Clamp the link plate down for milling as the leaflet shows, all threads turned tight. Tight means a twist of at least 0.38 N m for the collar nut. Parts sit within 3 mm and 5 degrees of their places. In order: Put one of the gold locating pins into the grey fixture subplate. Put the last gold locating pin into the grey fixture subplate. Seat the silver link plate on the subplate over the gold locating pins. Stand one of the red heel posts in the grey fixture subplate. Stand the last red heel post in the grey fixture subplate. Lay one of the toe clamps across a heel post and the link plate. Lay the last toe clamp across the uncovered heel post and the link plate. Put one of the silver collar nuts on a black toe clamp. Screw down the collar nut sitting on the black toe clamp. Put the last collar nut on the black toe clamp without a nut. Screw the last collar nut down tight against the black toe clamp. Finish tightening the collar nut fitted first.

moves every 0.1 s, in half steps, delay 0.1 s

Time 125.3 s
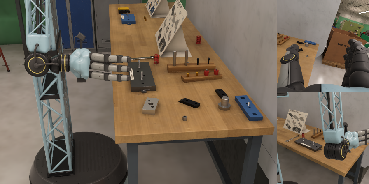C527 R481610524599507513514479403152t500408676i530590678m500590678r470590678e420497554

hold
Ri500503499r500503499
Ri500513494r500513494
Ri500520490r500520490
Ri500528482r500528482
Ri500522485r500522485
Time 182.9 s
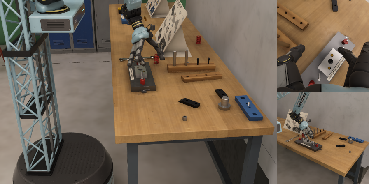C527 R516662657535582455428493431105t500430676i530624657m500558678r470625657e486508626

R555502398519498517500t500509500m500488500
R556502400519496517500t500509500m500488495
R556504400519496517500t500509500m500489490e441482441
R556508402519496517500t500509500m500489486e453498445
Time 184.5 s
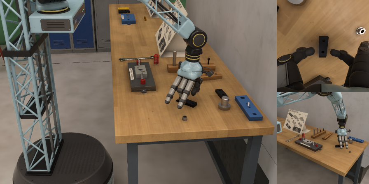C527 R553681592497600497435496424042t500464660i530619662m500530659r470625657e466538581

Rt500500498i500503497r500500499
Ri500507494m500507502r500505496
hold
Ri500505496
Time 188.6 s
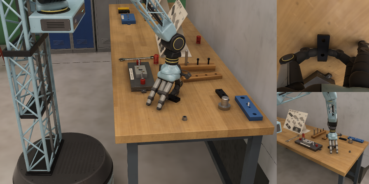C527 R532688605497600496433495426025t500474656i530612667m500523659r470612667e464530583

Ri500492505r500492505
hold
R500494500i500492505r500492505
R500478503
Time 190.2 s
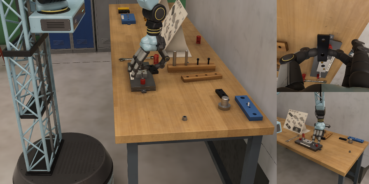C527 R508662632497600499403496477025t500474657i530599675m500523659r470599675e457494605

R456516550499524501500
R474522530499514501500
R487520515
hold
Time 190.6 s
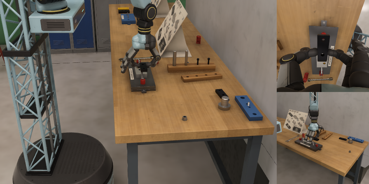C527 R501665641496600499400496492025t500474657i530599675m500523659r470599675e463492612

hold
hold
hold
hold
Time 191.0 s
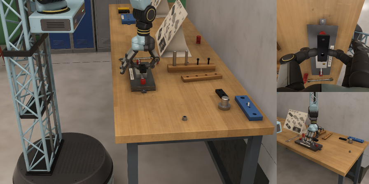C527 R500666641496600499400496492025t500474657i530599675m500523659r470599675e463493612

R500510500499500499500
R500518500499498496500
R500522500499498496500
R500518500
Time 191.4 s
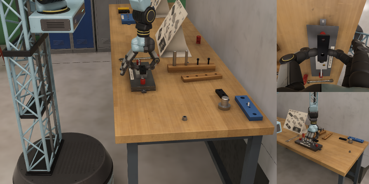C527 R501669641498600499400497491025t500474657i530599675m500523659r470599675e466494614

R497518500
R500518500
R500518500
R500518500
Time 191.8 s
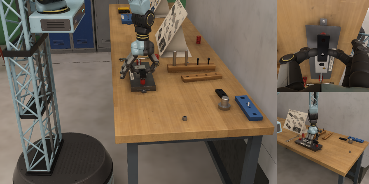C527 R500673641498600498400498491025t500474657i530599675m500523659r470599675e470497615

R499514501
R500510500
hold
R500500500
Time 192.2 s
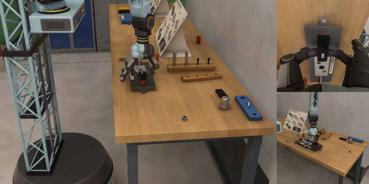C527 R500676641498600498400498491025t500474656i530599675m500523659r470599675e472498616

hold
hold
R499500501t500512495i500499500m500480491r500499500
R500500503t500504498m500493497
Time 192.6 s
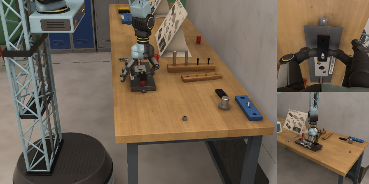C527 R500676641498600498400498491025t500474656i530598675m500523659r470598675e472498616

Rt500499500i500501500m500499500r500501500
R501496501i500501500m500500499r500501500
R500480500t500499500m500500499
R503462497m500499500
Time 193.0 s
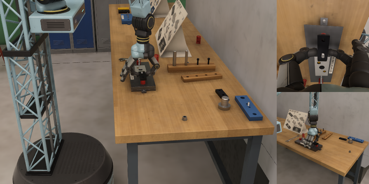C527 R501675642498600498400498491029t500472657i530599675m500525660r470599675e471497616

R520444492t500498500m500500499
R544436486500498500500t500495500i500509494m500506500r500509494
R571444476t500491501i500514491m500509500r500517489
R589458468501498501500t500493501i500516490r500519487
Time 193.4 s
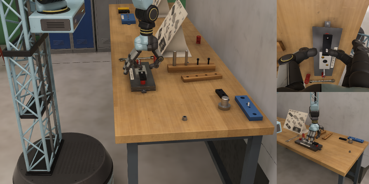C527 R509663639498600498400498491036t500469657i530605671m500528660r470606671e462493611

R598474467501498501500i500516489r500516489
R603482466501496501500i500513490r500511492
R603490466m500501500r500507494
R603494466500498500500i500505495
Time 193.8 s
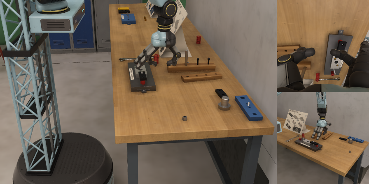C527 R529658632496600499401496488045t500464657i530622659m500533660r470622659e463501603

R603500466499498499500r500503497
R603502466499498499500r500505496
R603506466499498499500i500501499r500503497
R601510464501498499500r500503497
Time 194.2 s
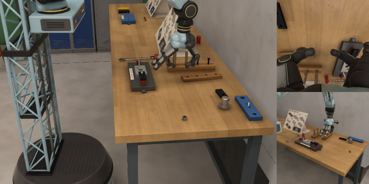C527 R551659625496600499401496487046t500464657i530624657m500533660r470624658e471512600

R603516466501496499500
R601520464
R600526469499498499500
R598532470499498499500
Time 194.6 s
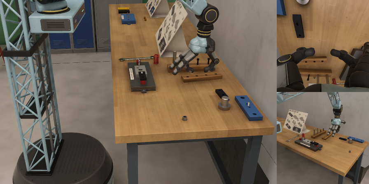C527 R572662618495600500401495485046t500464657i530624657m500533660r470625657e481528600

R594540468
R589548468499498499500
R576558475
R557564482497498497500
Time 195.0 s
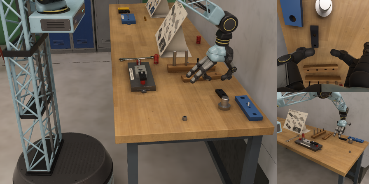C527 R590672611494600501402494483046t500464657i530624657m500533660r470625657e492548604

R534556490
R514540495
R504522499
hold
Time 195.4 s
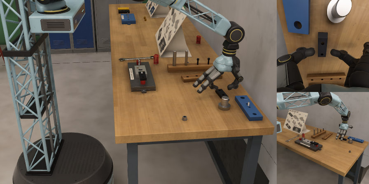C527 R595681610495600500402495483046t500464657i530624657m500533660r470625657e495558606

hold
hold
hold
R499518499
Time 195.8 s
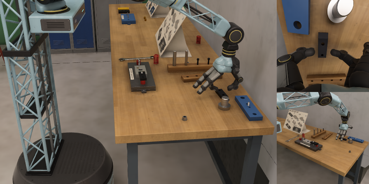C527 R595681610496600499402496483046t500464657i530624657m500533660r470625657e495558606

R499534499
R500540500
R503526500
R500514500
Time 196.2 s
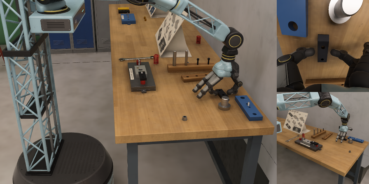C527 R595688610495600499402495483046t500464657i530624657m500533660r470625657e496563607

hold
Rt500500501
Rm500499500
Rt500504501m500495500
R499504501t500507501m500492500
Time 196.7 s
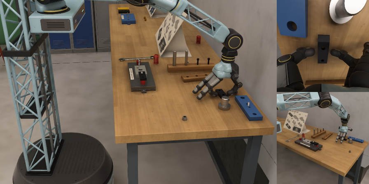C527 R595688610496600499402496483045t500464657i530624657m500533660r470625657e496562607

Rt500510500m500489500
Rt500512500m500488500
Rt500510500m500496500
Rt500497501m500499500
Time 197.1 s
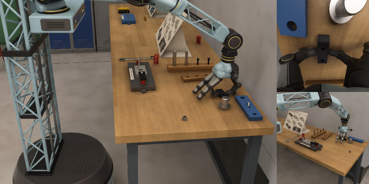C527 R595688610496600499402496483027t500473657i530624657m500524661r470625657e496562607

Rt500502498i500498502m500489494r500496503
Rt500507495i500495504m500478488r500493506
R500504500t500513493i500493506m500473484r500493506
Ri500492506m500475486r500492506
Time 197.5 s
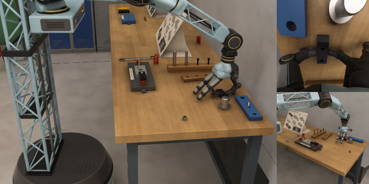C527 R595688610496600499402496483026t500473656i530620660m500522659r470619661e496563607

Rt500516494i500492506m500474486r500492506
Ri500492506r500492506
Ri500492505r500492505
Ri500492505r500492505
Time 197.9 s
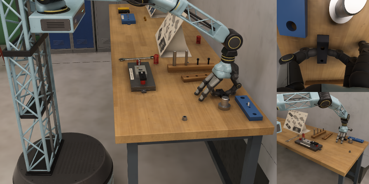C527 R595688610496600499402496483025t500473656i530613666m500522659r470613666e496563607

Ri500492505r500492505
Ri500492505r500492505
hold
Ri500492505r500492505
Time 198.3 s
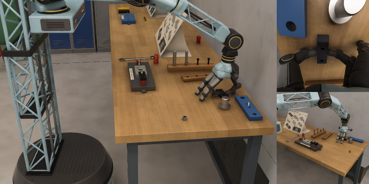C527 R594688610495600499402494483025t500473657i530609668m500522660r470610668e497563607

R501500501
R500486503i500492505r500492505
R493468507
R473454523497500497500t500515493i500492505r500492505
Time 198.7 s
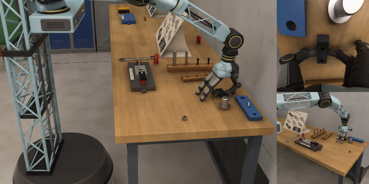C527 R594686610495600499402495483025t500473657i530603672m500522660r470603672e496560607

R449448540492500500500i500492504r500494503
R431450555487500501500e486394514
R421456562486502502500e487390529
R415464564484502504500r500497501e489400538
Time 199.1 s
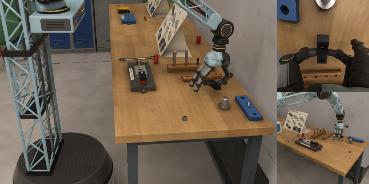C527 R581676620495599491402494484025t500473657i530595676m500522660r470597675e492540609

R413468566486502505500e490412542
R415472567487502504500
R415474567490502504500
R413476569493502504500
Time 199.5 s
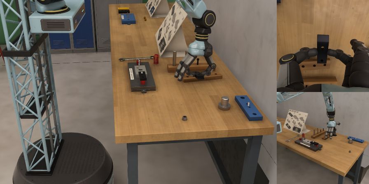C527 R563671634493598482401491486025t500473657i530595676m500522660r470595676e490522618

R415478567494502503500
R413480569496504501500
R412482567
R412484567501502501500
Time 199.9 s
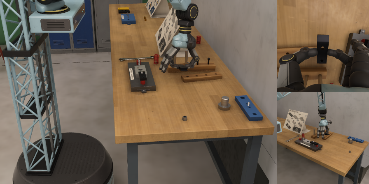C527 R545667648493597479401491488025t500473657i530595676m500522660r470595676e487509626

R413484566506502500500
R413484566508502500500
R413486566511502500500
R413488566511504500500
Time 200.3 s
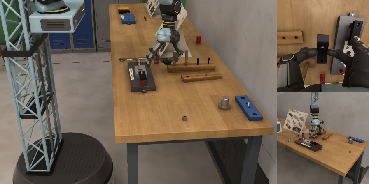C527 R526664661494598483401492489025t500473657i530595676m500522660r470595676e482500631

R413490566514504500500
R412490567516502499500
R412494564517502498500
R419498560516502499500
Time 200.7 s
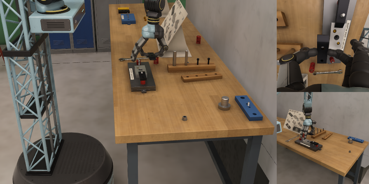C527 R508663675495600493401495490025t500473657i530595676m500522660r470595676e477492636

R429502553513502499500
R449510540508500500500
R470516526
R488512511
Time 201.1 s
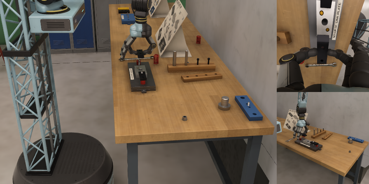C527 R497665684496600499401496491025t500473657i530595676m500522660r470595676e478490642

R497504503
hold
hold
hold
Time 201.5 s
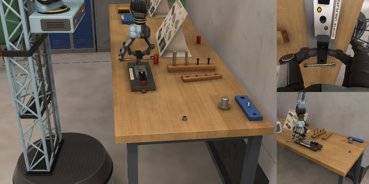C527 R496665684496600499401496491025t500473657i530595676m500522660r470595676e479491642

R500508500
R500516500
R501518501
R500514503
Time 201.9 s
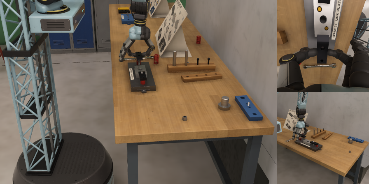C527 R496668684495600499401495491025t500473657i530595676m500522660r470595676e481493643

R499514501
R499516499
R500518500
R500518500
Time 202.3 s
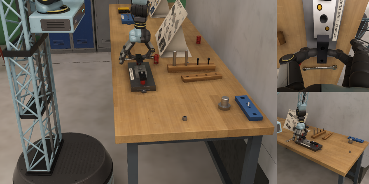C527 R496672684495600499401495491025t500473657i530595676m500522660r470595676e484495645

R499518499
R499516499
R500514500
R500510500
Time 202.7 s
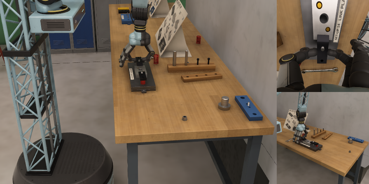C527 R496676684495600499401495491025t500473657i530595676m500522660r470595676e487498647

R500504500
hold
hold
hold
R501502501t500508497m500486494
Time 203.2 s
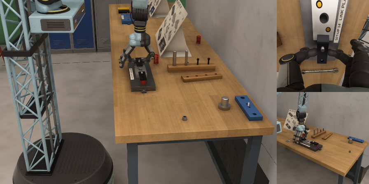C527 R496676684496600499401496491025t500473657i530595676m500522660r470595676e487498647

R501500501t500500499m500499500
Rt500499500m500499500
R500496500t500499500m500500499
R501478499t500499500m500500499
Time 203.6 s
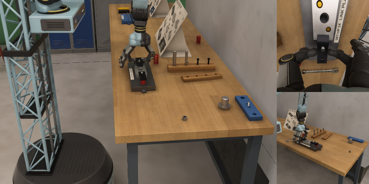C527 R496676684496600499401496491029t500471657i530595676m500524660r470595676e487498647

R503460492t500501500m500499500
R514452462501492499500t500500499m500499500
R524456430501480499500t500501500i500512494m500501500r500512494
R533468407500470500500t500501501i500519489m500502500r500519489
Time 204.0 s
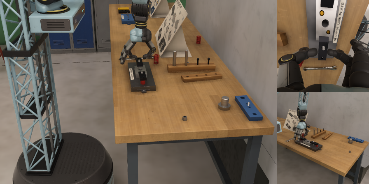C527 R499667677496600499401496484028t500472656i530597675m500523660r470597675e478492637

R537480399500464500500i500520488r500523486
R538488398500460500500i500516489r500516489
R538492395500460500500i500512490r500512491
R538494395500460500500i500509493r500507494
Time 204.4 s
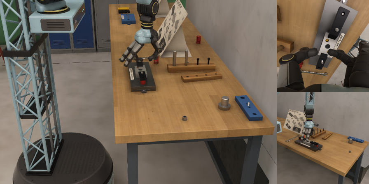C527 R507664656496600498409496458029t500473657i530619662m500525660r470620661e468494617

R539498396500460497500
R539500396500460497500
R538500398499460499500r500503497
R538502398499460499500
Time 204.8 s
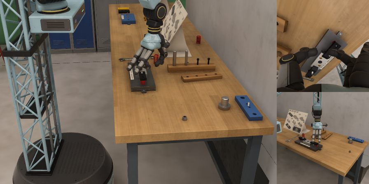C527 R515664634498600497425497434029t500473658i530625657m500525660r470622660e460500600

R538504398499460499500
R538506398499460499500
R538508398497460500500
R539510396497460500500
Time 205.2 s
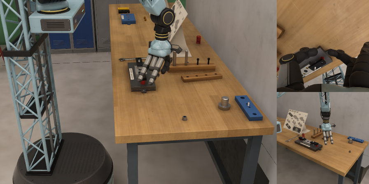C527 R523665613498600496448496415029t500473658i530624657m500525660r470622659e453509587

R539510396499460499500
R538512398499460499500
R538514398497460500500i500500499
R539518399497460500500
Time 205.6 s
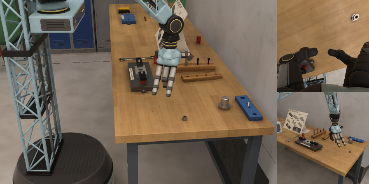C527 R531667591499600495474495403029t500473658i530624658m500525660r470622659e448520577

R538520401497460500500i500501499
R536524399497460500500i500505496
R536528402497460500500i500505496
R535536409497466500500i500503497
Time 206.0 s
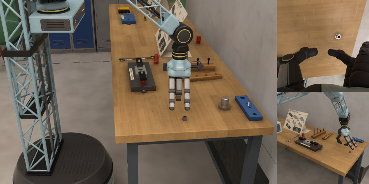C527 R539672570500600495503495400029t500473658i530625657m500525660r470622659e447534569

R530542422496472498500
R520542448497482497500
R512538475499492499500i500503498
R504522493
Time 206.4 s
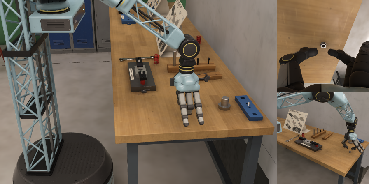C527 R544680558501600494517494402029t500473658i530623659m500525660r470622659e448545566

Ri500502498
R501500501
hold
hold
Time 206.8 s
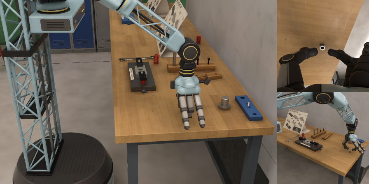C527 R544681558501600494517494402029t500473658i530625657m500525660r470622659e448546566

R500506503499504499500
R500512503497508500500
R501520501497508500500
R503524500
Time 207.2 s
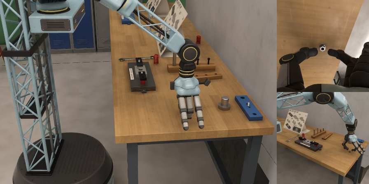C527 R544684558501600492513492401029t500473658i530625657m500525660r470622659e450547567

R500522500500502500500
R500516500
R500510500
hold
